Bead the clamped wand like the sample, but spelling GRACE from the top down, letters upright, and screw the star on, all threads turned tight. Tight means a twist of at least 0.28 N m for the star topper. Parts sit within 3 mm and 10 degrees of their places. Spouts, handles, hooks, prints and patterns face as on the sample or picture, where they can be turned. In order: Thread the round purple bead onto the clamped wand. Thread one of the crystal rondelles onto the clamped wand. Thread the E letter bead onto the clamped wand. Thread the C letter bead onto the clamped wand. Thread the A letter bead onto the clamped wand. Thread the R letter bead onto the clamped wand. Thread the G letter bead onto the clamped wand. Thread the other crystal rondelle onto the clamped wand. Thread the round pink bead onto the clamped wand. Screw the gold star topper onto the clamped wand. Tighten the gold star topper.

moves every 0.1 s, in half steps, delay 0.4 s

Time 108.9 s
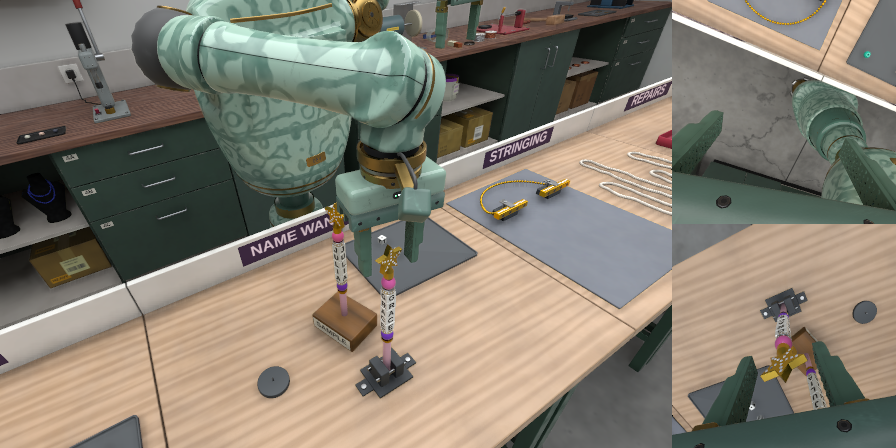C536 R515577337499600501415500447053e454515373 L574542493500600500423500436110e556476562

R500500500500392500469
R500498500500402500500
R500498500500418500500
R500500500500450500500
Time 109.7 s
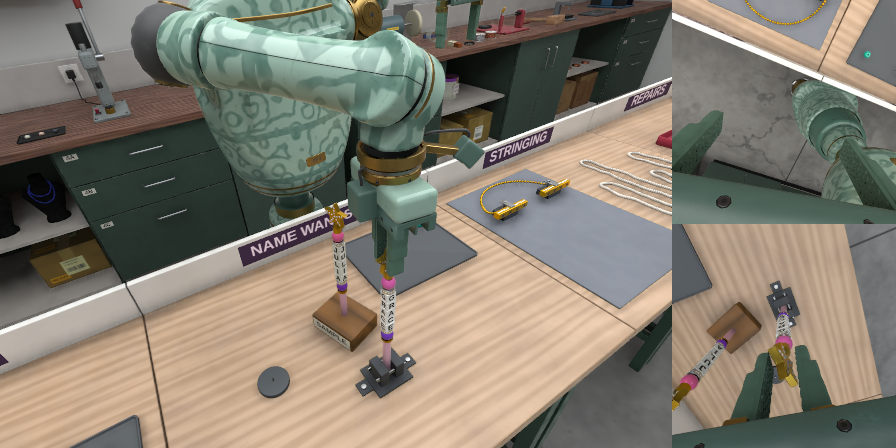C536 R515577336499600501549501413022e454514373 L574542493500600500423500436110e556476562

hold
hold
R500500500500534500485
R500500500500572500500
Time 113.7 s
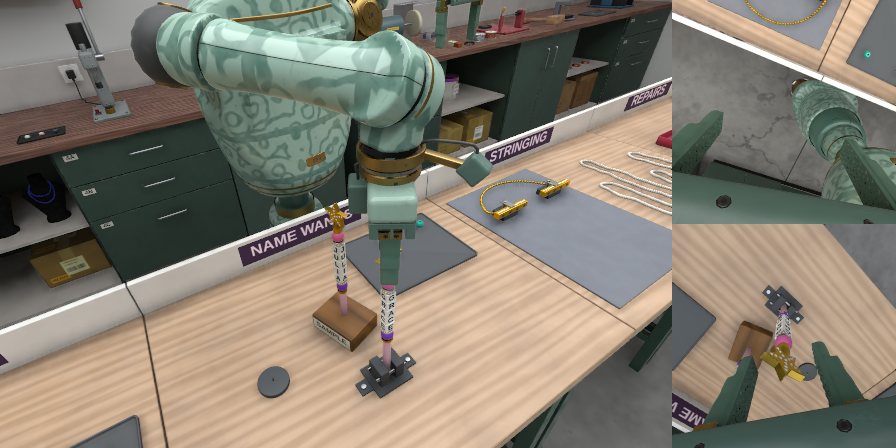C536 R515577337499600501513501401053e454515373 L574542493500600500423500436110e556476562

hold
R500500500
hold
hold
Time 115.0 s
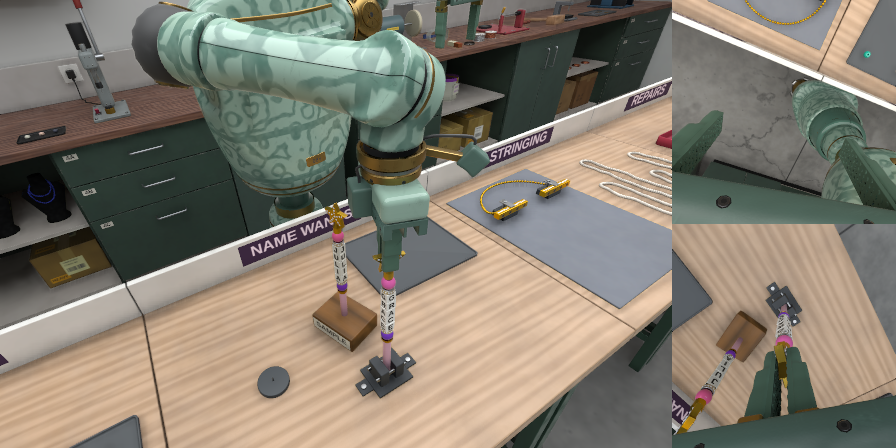C536 R515577337499600501497501400007e454515373 L574542493500600500423500436110e556476562

R500500500500610500500
R500500500500608500500
R500500500500608500500
R499500498500610500500
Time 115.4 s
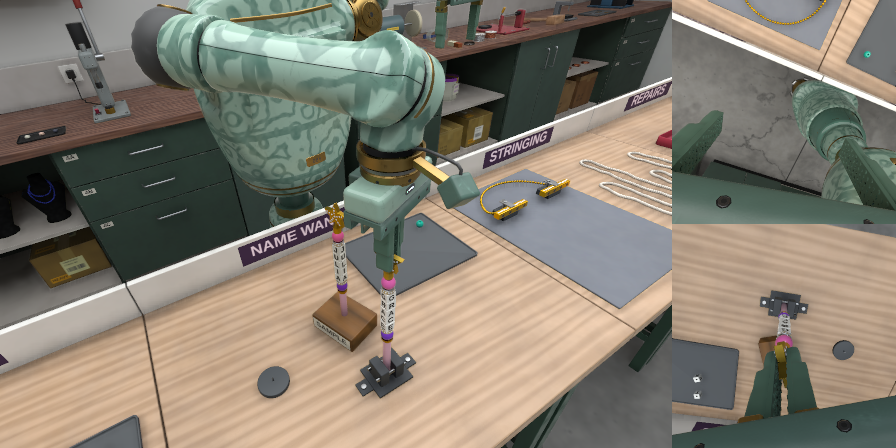C536 R515577337499600501424500435007e454515373 L574542493500600500423500436110e556476562

R497500499500610500500
R497500499500608500500
R498500501500600500500
R498500501500584500540
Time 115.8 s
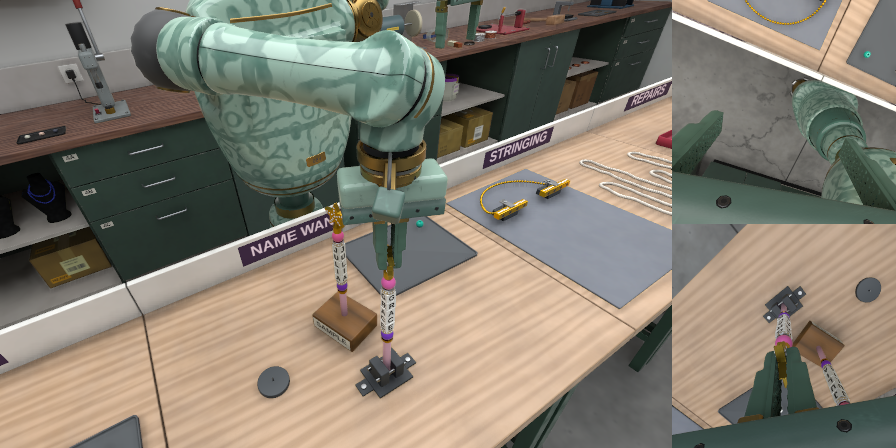C536 R515577337499600501401499512007e454516373 L574542493500600500423500436110e556476562

R498500501500548500540
R498500501500516500537
hold
R500498500500494500500
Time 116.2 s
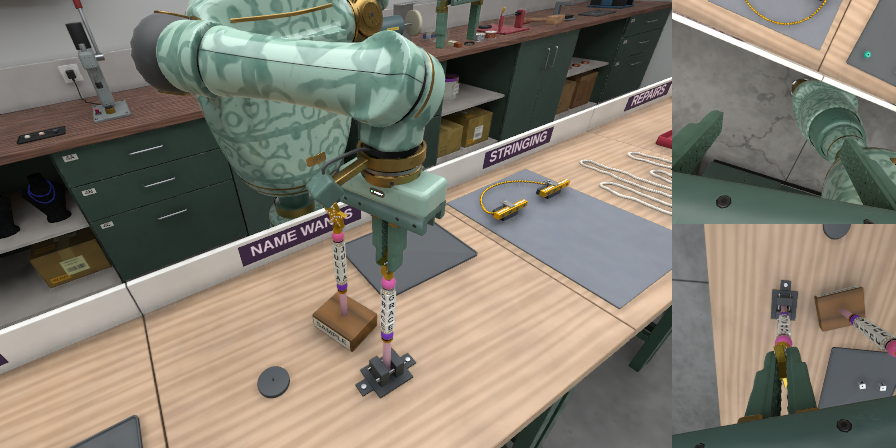C536 R515577337500600501438499579007e453517372 L574542493500600500423500436110e556476562

R500498500500464500500
R500498500500430500500
R500498500500408500500
R499500503500396500500
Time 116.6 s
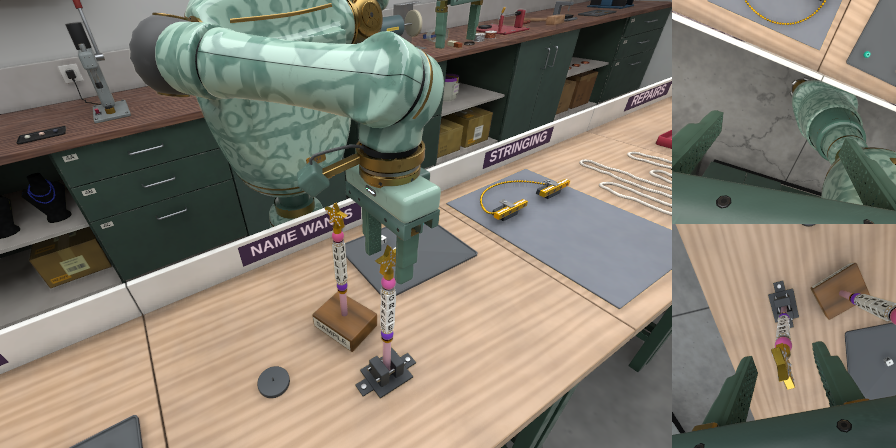C536 R515577337499600501448499586053e453517372 L574542493500600500423500436110e556476562

R498500501500392500500
R498498501500392500500
R500498500500392500500
R500498500500390500500
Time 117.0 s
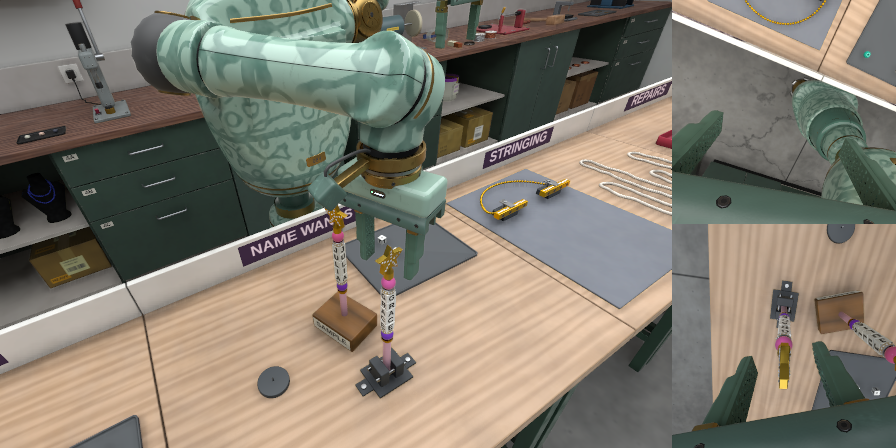C536 R515577337499600501411499547053e454516373 L574542493500600500423500436110e556476562

R500498500499390498500
R500500500499390498500
R498500501500392500500
R498498501500390500500
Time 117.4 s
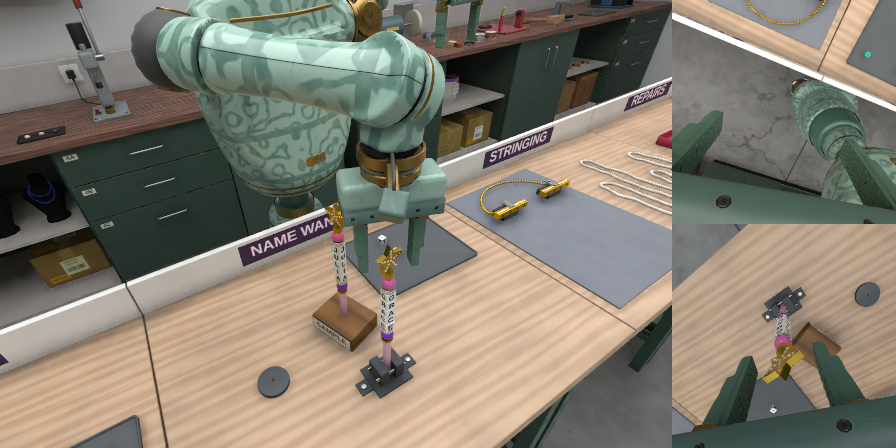C536 R515577337499600501406499466053e454516373 L574542493500600500423500436110e556476562

R500498500500390500500
R500500500500392500469
R501500502500402500500
R501498502500418500500
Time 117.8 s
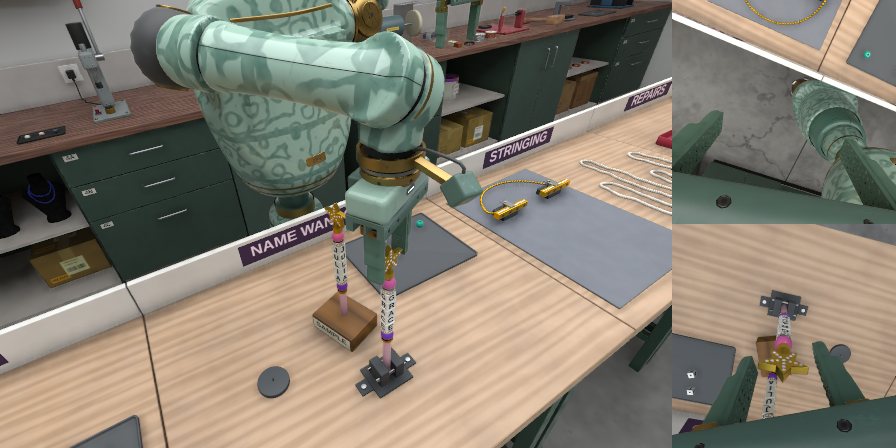C536 R515577337499600501462501408053e454515373 L574542493500600500423500436110e556476562

R498498501500452500500
R498500501500484500500
hold
hold
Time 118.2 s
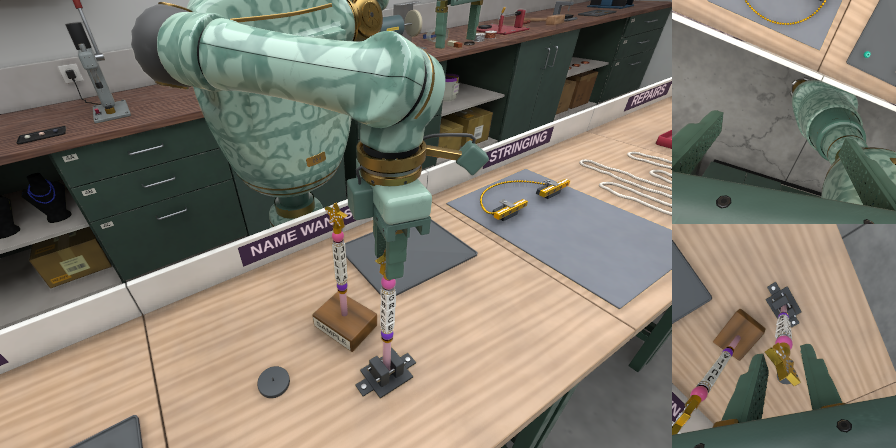C536 R515577337499600501538501407022e454514373 L574542493500600500423500436110e556476562

hold
hold
R500498500500536500485
R500498500500572500500
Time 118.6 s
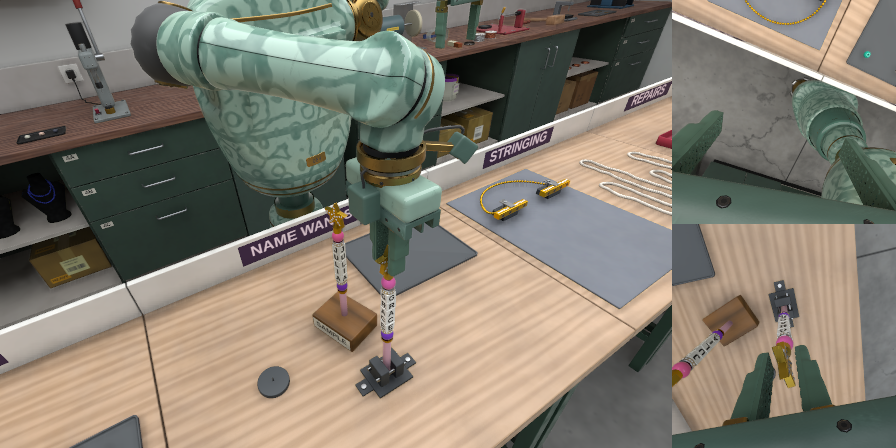C536 R515577337499600501550501414022e454514373 L574542493500600500423500436110e556476562

R500500500500594500500
R498500501500604500497
R498500501500608500500
R498500501500610500500
R498500501500610500505
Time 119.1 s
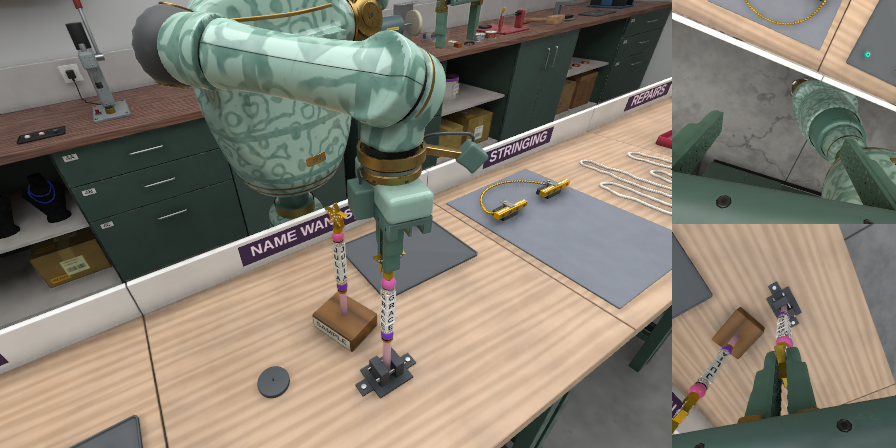C536 R515577337499600501507501400007e454515373 L574542493500600500423500436110e556476562

R498500501500610500500
R500500500500610500500
R500500500500610500500
R498500501500610500500
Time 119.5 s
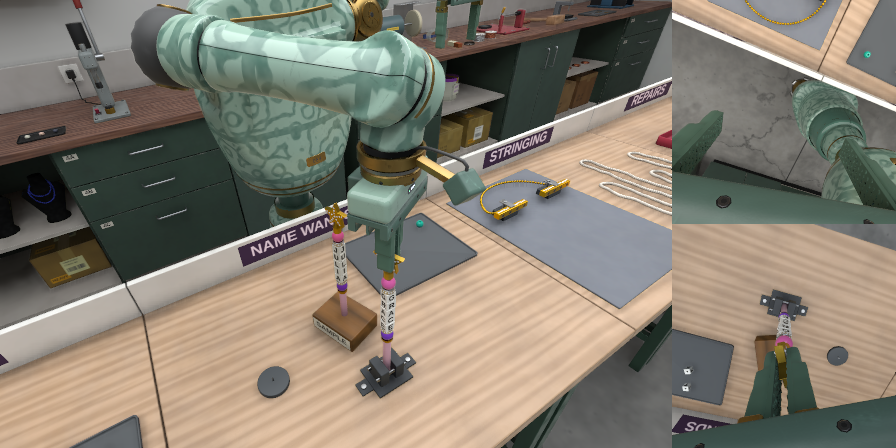C536 R515577337499600501431500427007e454515373 L574542493500600500423500436110e556476562

R498500501500610500500
R498500501500610500500
R498500501500608500500
R498500501500598500500
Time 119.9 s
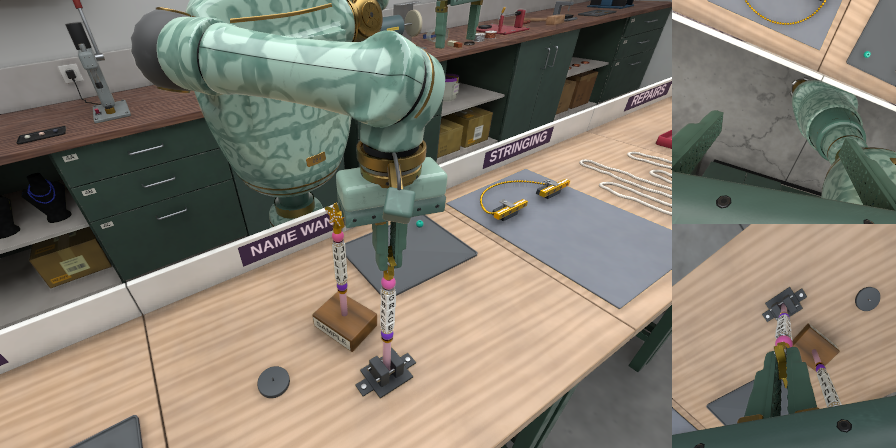C536 R515577337499600501400499502007e454516373 L574542493500600500423500436110e556476562

R498500501500582500540
R498500501500550500540
R498498501500516500540
R500498500
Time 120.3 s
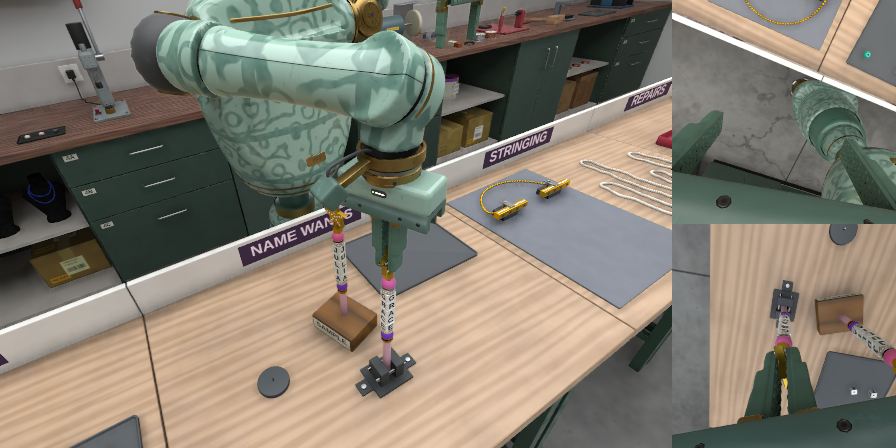C536 R515577337499600501432499573007e453517372 L574542493500600500423500436110e556476562

hold
hold
R500498500500494500500
R498498501500464500500
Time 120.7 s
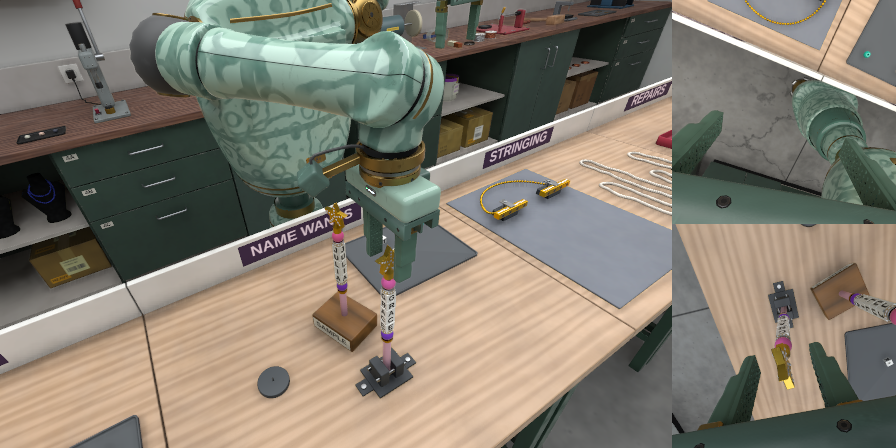C536 R515577337499600501450499586053e453517372 L574542493500600500423500436110e556476562

R498498501500432500500
R500500500500408500500
R501500502500396500500
R501498502500392500500
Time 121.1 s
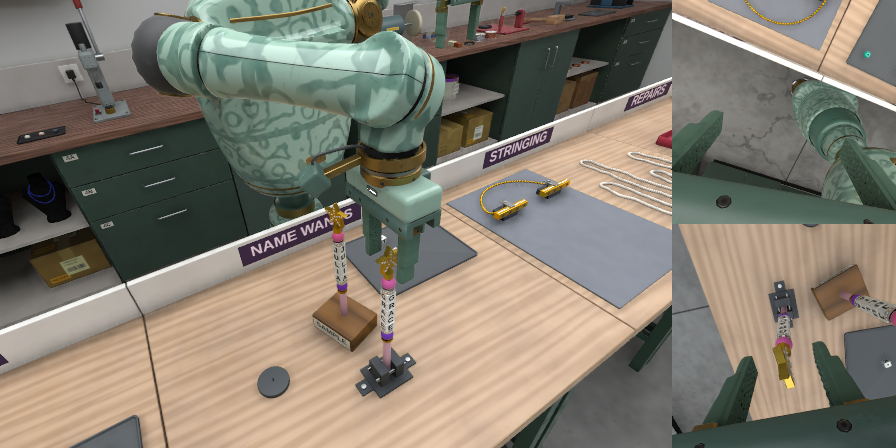C536 R515577337499600501440499580053e453517372 L574542493500600500423500436110e556476562

R498498501500390500500
R498500501500392500500
R500500500500392500500
R500498500500390500500
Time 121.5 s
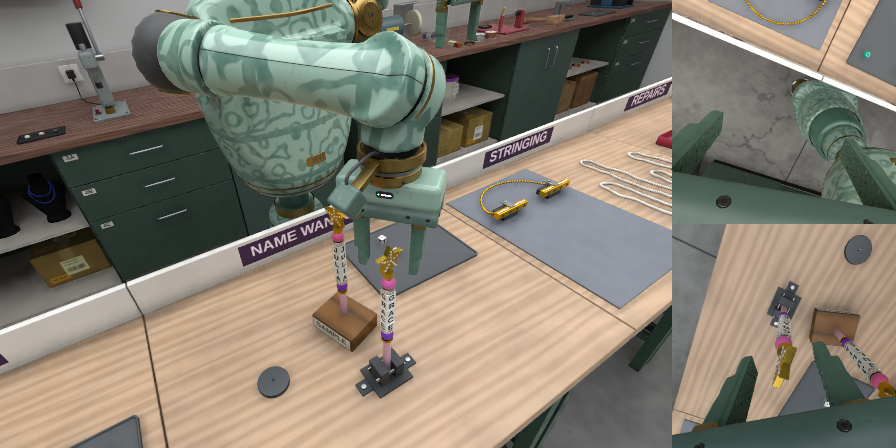C536 R515577337499600501401499517053e454516373 L574542493500600500423500436110e556476562

R500498500500390500500
R500498500499390498500
R498498501502392499500
R498498501500392500500
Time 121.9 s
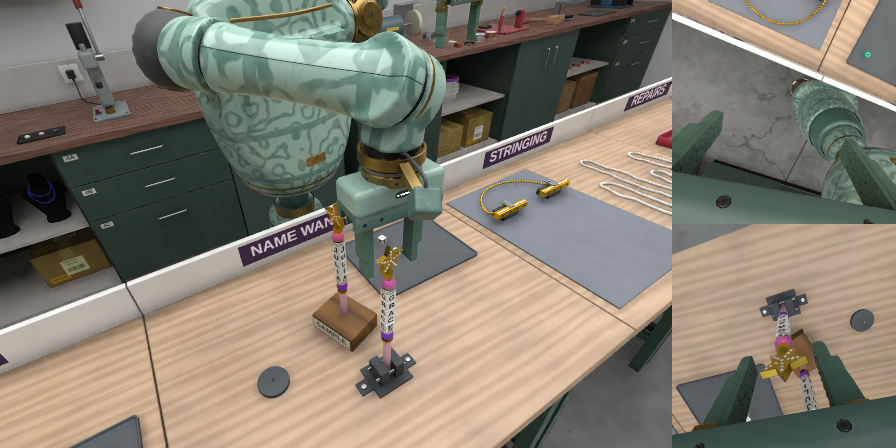C536 R515577337499600501421500439053e454515373 L574542493500600500423500436110e556476562

R500500500500394500469
R498500501500402500500
R499500503500418500500
R500498500500450500500
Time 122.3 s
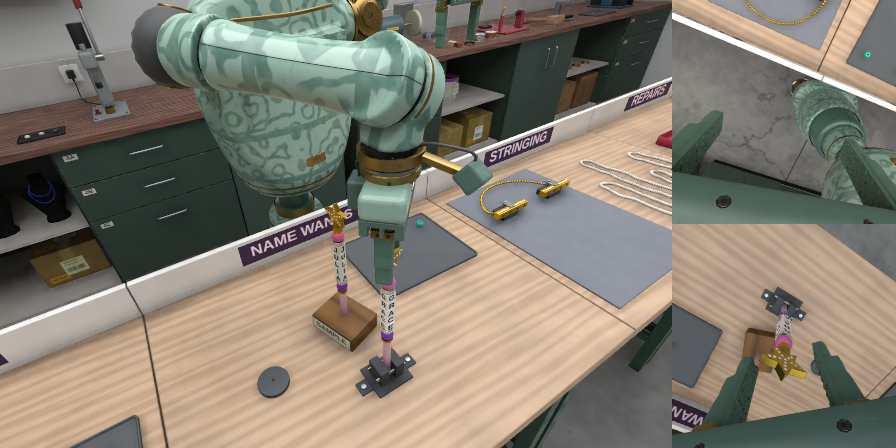C536 R515577337499600501493501400053e454515373 L574542493500600500423500436110e556476562

hold
hold
hold
hold
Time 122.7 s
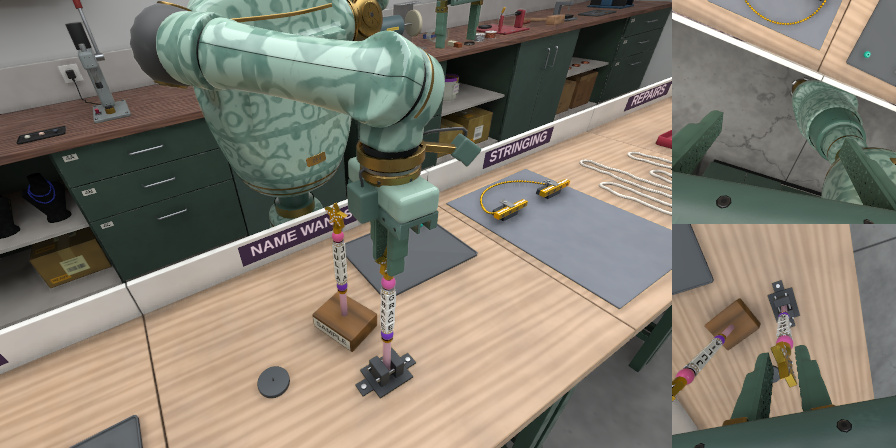C536 R515577337499600501550501413022e454514373 L574542493500600500423500436110e556476562

hold
R498500501500536500485
R498500501500572500500
R500500500500592500500
R500500500500604500497
R500500500500608500500
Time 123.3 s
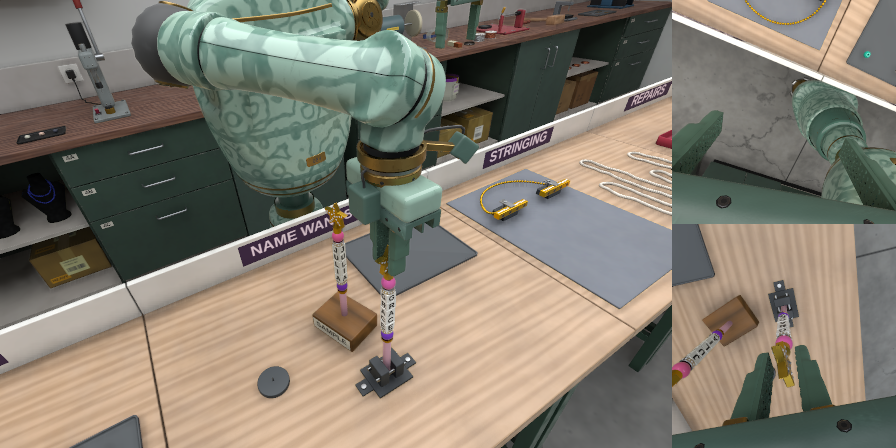C536 R515577337499600501547501412019e454515373 L574542493500600500423500436110e556476562

R500500500500610500500
R500500500500610500500
R500500500500610500500
R500500500500610500500
